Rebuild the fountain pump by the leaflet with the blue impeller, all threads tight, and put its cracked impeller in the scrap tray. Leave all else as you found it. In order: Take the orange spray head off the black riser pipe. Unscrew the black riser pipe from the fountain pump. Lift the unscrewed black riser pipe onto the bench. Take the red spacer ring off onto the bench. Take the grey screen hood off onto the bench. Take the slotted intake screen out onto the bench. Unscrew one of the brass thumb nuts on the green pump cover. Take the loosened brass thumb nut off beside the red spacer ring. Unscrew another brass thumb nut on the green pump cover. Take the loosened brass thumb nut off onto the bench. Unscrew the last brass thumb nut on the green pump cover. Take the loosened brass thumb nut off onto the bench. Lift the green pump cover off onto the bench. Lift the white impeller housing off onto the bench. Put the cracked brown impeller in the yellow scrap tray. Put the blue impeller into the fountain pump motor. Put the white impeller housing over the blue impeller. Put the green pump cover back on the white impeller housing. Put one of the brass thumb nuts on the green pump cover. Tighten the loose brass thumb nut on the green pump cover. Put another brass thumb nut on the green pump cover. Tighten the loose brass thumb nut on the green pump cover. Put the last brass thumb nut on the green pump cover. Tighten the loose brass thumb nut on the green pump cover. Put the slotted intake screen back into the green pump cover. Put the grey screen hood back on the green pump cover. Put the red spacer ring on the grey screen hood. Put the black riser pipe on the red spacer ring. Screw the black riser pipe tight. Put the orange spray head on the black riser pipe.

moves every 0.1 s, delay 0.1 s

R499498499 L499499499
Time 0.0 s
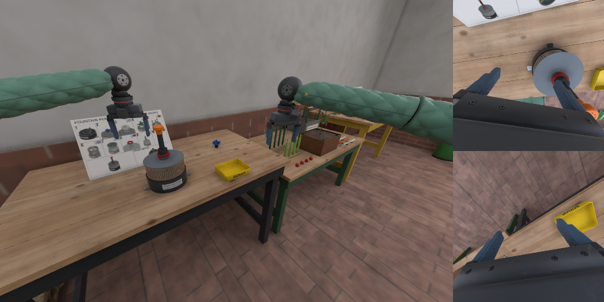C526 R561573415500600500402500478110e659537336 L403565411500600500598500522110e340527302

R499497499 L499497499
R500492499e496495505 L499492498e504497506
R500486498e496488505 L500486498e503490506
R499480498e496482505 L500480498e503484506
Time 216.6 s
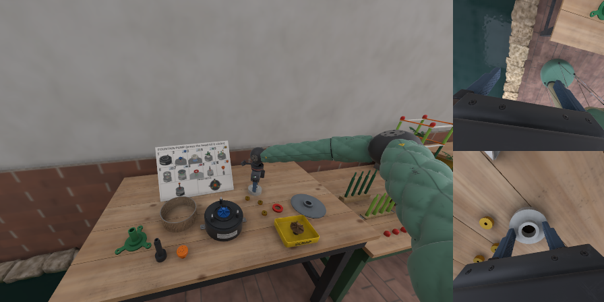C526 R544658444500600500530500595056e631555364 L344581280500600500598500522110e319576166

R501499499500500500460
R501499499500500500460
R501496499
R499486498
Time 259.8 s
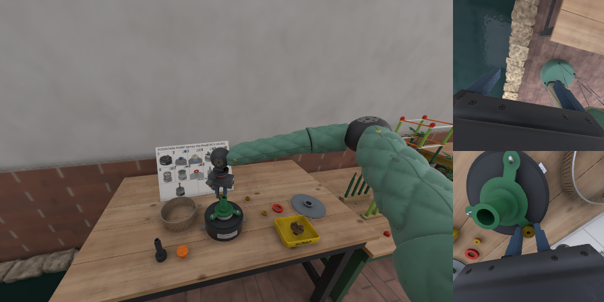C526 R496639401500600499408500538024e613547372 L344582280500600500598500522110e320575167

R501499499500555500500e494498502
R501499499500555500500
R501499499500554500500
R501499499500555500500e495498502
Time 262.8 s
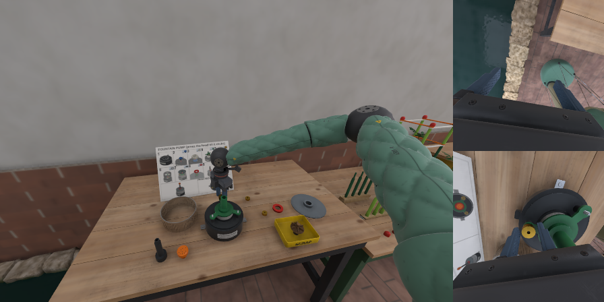C526 R496639401500600500568500427036e611539372 L344582280500600500598500522110e320575167

R501499500500445501500
R501498499500446500500
R501499499500446500500e497504502
R501499499500446500500
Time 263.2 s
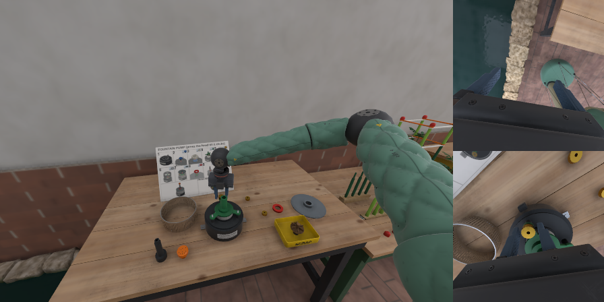C526 R496639401500600500600500501036e612542372 L344582280500600500598500522110e320575167

R501499499501446500500
R501499500500446501500e498506502
R501498500500445500500
R501498499500446500500
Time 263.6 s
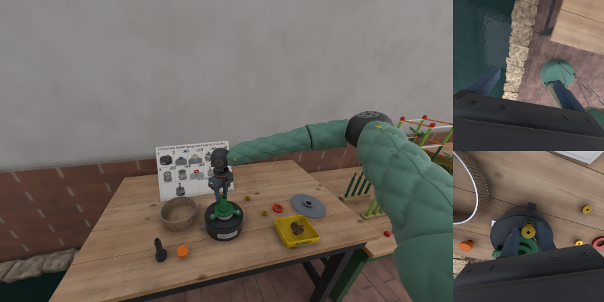C526 R496639401500600500567500574036e612543372 L344582280500600500598500522110e320575167

R501499498500445500500e497506502
R502499499500445500500
R501498500500447500500e497505502
R501499500500447500500
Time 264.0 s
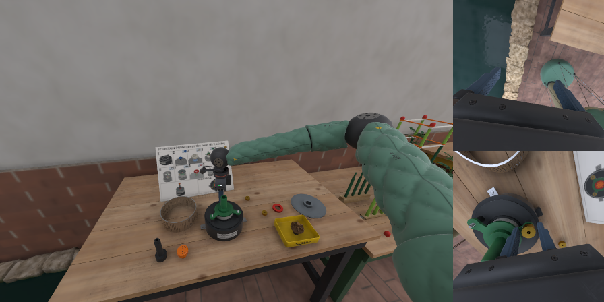C526 R496639401500600500490500599036e613545372 L344581280500600500598500522110e320575167

R501499499500446501500e497504502
R501499499500446501500
R501498499500446500500
R502499499500447499500e494506503
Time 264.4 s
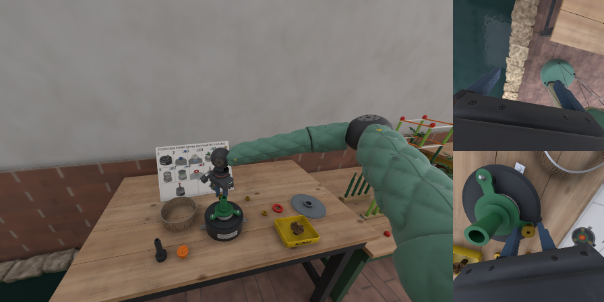C526 R496639401500600500426500568036e613546372 L344582280500600500598500522110e320575167

R501499500500446500500
R501499500500446500500e496503502
R502499499500447500500
R501498499500447500500e496503502
